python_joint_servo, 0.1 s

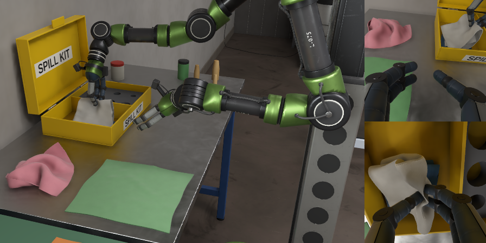R joints -12 40 48 39 -80 98, 680 -28 97, 1 0 -100, -1 -100 0, 0, tips 0 -10 145, 12 5 146, -12 3 146. L joints 0 -31 124 52 -55 54, 442 150 138, 79 0 -62, 0 -100 0, 26, tips 0 22 146, 12 -21 147, -12 -21 147. Torso joints 715. Base. Camera 22 1288 713, 23 -87 -43, -96 -27 4
right.servo_j([-0.202, 0.690, 0.844, 0.689, -1.402, 1.702])
right.gripper.move(0.000)
right.move_thumb(0.000, -0.010, 0.145)
right.move_index(0.012, 0.005, 0.146)
right.move_middle(-0.012, 0.003, 0.146)
left.servo_j([-0.003, -0.537, 2.160, 0.909, -0.952, 0.937])
left.gripper.move(0.026)
left.move_thumb(0.000, 0.022, 0.146)
left.move_index(0.012, -0.021, 0.147)
left.move_middle(-0.012, -0.021, 0.147)
torso.move(0.715)
base.move(0.000, 0.000, 0.000)

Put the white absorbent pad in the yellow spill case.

right.servo_j([-0.189, 0.709, 0.724, 0.702, -1.333, 1.625])
right.move_thumb(0.000, 0.013, 0.132)
right.move_index(0.012, -0.013, 0.136)
right.move_middle(-0.012, -0.014, 0.137)
left.move_thumb(0.000, 0.023, 0.146)
